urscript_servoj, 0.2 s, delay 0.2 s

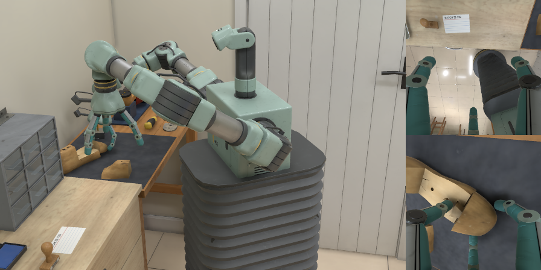R joints -24 101 4 91 -84 64 -60, 422 -549 34, 25 20 -95, -74 -59 -32, 85, tips 0 -51 146, 44 26 147, -44 25 147. L joints 128 18 -97 86 -96 120 -62, 450 51 332, 0 0 -100, 0 -100 0, 142, tips 0 82 147, 71 -41 147, -71 -41 147. Torso joints 318. Base. Camera 657 1464 1001, -29 -86 -43, -94 33 -3
servoj([-0.4258, 1.7679, 0.0649, 1.5944, -1.4593, 1.1143, -1.0456]) # right
rq_move(102) # right
set_thumb([0.000, -0.051, 0.146]) # right
set_index([0.044, 0.026, 0.147]) # right
set_middle([-0.044, 0.025, 0.147]) # right
servoj([2.2300, 0.3110, -1.6868, 1.5095, -1.6692, 2.1004, -1.0830]) # left
rq_move(0) # left
set_thumb([0.000, 0.082, 0.147]) # left
set_index([0.071, -0.041, 0.147]) # left
set_middle([-0.071, -0.041, 0.147]) # left
set_torso([0.318])
set_base([0.000, 0.000, 0.0000])

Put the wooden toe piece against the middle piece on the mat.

servoj([-0.3583, 1.7525, 0.0270, 1.6014, -1.4736, 1.1388, -1.0529]) # right
rq_move(100) # right
set_middle([-0.044, 0.026, 0.147]) # right
